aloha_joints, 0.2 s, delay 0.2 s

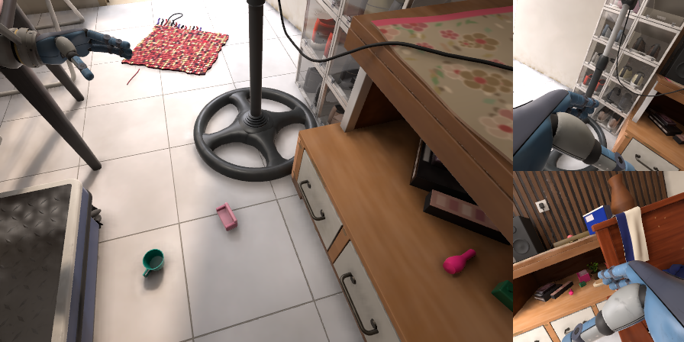R joints 89 62 25 132 93 59 -118, 526 -324 451, 56 77 -29, 82 -55 13, 81, tips 13 -10 103, 18 89 104, 3 90 105, -11 90 102. L joints 62 58 -10 144 -69 -92 62, 481 330 447, 73 -61 -30, -64 -77 0, 81, tips 13 10 103, 18 -89 104, 3 -89 105, -11 -90 102. Torso joints 98. Camera 621 -202 748, 16 57 -81, 96 -27 0
[1.085, 1.011, -0.175, 2.514, -1.202, -1.605, 1.083, 1.00, 0.013, 0.010, 0.103, 0.018, -0.089, 0.104, 0.003, -0.089, 0.105, -0.011, -0.090, 0.102, 1.555, 1.082, 0.439, 2.301, 1.619, 1.031, -2.066, 1.00, 0.013, -0.010, 0.103, 0.018, 0.089, 0.104, 0.003, 0.090, 0.105, -0.011, 0.090, 0.102, 0.098]

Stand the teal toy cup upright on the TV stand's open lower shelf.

[1.085, 0.999, -0.177, 2.519, -1.205, -1.602, 1.090, 1.00, 0.013, 0.010, 0.103, 0.018, -0.089, 0.104, 0.003, -0.089, 0.105, -0.011, -0.090, 0.102, 1.578, 0.951, 0.481, 2.359, 1.628, 1.033, -1.986, 1.00, 0.013, -0.010, 0.103, 0.018, 0.089, 0.104, 0.003, 0.090, 0.105, -0.011, 0.090, 0.102, 0.056]
